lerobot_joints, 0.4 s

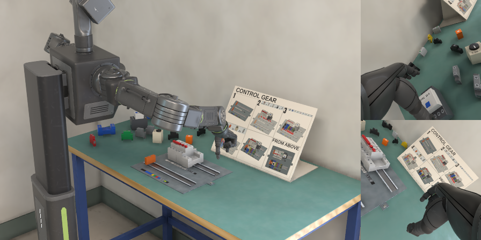R joints 96 89 -117 121 -110 36 -166, 431 -330 151, 0 0 -100, 90 44 0, 37, tips 13 5 104, 13 73 105, 5 36 62, -8 34 55, -17 33 50. L joints 98 86 -126 111 63 -28 27, 453 382 112, 0 -2 -100, -97 24 0, 81, tips 13 17 99, 17 -93 103, 4 -97 101, -11 -97 98, -23 -94 81. Torso joints 827. Base. Camera -639 -1828 973, 48 80 -35, 86 -51 -1
{"right_j1.pos": 95.7, "right_j2.pos": 88.6, "right_j3.pos": -116.8, "right_j4.pos": 121.3, "right_j5.pos": -110.0, "right_j6.pos": 35.5, "right_j7.pos": -166.3, "right_grip.pos": 45, "right_thumb_x.pos": 12.8, "right_thumb_y.pos": 5.4, "right_thumb_z.pos": 104.5, "right_index_x.pos": 13.0, "right_index_y.pos": 72.6, "right_index_z.pos": 105.4, "right_middle_x.pos": 5.2, "right_middle_y.pos": 36.5, "right_middle_z.pos": 62.4, "right_ring_x.pos": -8.0, "right_ring_y.pos": 34.1, "right_ring_z.pos": 55.3, "right_little_x.pos": -17.5, "right_little_y.pos": 32.7, "right_little_z.pos": 49.9, "left_j1.pos": 98.3, "left_j2.pos": 85.6, "left_j3.pos": -126.5, "left_j4.pos": 111.2, "left_j5.pos": 63.0, "left_j6.pos": -28.0, "left_j7.pos": 26.7, "left_grip.pos": 100, "left_thumb_x.pos": 13.0, "left_thumb_y.pos": 17.4, "left_thumb_z.pos": 99.3, "left_index_x.pos": 17.3, "left_index_y.pos": -92.8, "left_index_z.pos": 102.6, "left_middle_x.pos": 3.6, "left_middle_y.pos": -96.8, "left_middle_z.pos": 101.2, "left_ring_x.pos": -10.9, "left_ring_y.pos": -97.1, "left_ring_z.pos": 97.9, "left_little_x.pos": -23.3, "left_little_y.pos": -94.4, "left_little_z.pos": 81.0, "t1.pos": 826.6, "forward.pos": 0.0, "left.pos": 0.0, "turn_left.pos": 0.0}

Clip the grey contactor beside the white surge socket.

{"right_j1.pos": 95.7, "right_j2.pos": 88.6, "right_j3.pos": -116.8, "right_j4.pos": 121.3, "right_j5.pos": -110.0, "right_j6.pos": 35.5, "right_j7.pos": -166.3, "right_grip.pos": 46, "right_thumb_x.pos": 12.8, "right_thumb_y.pos": 5.7, "right_thumb_z.pos": 104.5, "right_index_x.pos": 13.0, "right_index_y.pos": 72.3, "right_index_z.pos": 105.4, "right_middle_x.pos": 5.2, "right_middle_y.pos": 36.5, "right_middle_z.pos": 62.5, "right_ring_x.pos": -8.1, "right_ring_y.pos": 34.1, "right_ring_z.pos": 55.0, "right_little_x.pos": -18.1, "right_little_y.pos": 32.7, "right_little_z.pos": 49.1, "left_j1.pos": 96.8, "left_j2.pos": 85.6, "left_j3.pos": -127.3, "left_j4.pos": 107.1, "left_j5.pos": 67.5, "left_j6.pos": -24.4, "left_j7.pos": 19.6, "left_grip.pos": 100, "left_thumb_x.pos": 13.1, "left_thumb_y.pos": 18.1, "left_thumb_z.pos": 98.8, "left_index_x.pos": 17.7, "left_index_y.pos": -96.4, "left_index_z.pos": 100.4, "left_middle_x.pos": 3.6, "left_middle_y.pos": -96.8, "left_middle_z.pos": 101.3, "left_ring_x.pos": -10.9, "left_ring_y.pos": -97.1, "left_ring_z.pos": 97.8, "left_little_x.pos": -23.3, "left_little_y.pos": -94.8, "left_little_z.pos": 81.1, "t1.pos": 826.6, "forward.pos": 0.2, "left.pos": 0.0, "turn_left.pos": 0.0}
